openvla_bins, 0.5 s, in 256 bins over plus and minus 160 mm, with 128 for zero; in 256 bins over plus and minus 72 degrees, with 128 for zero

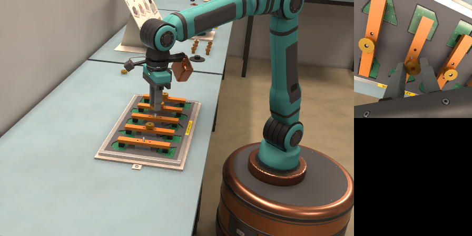R -68 -41 1344, -6 89 45, -43 -43 80, 24. Camera 647, 6 -89 -44

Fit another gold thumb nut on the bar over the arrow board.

128 128 128 128 128 128 0
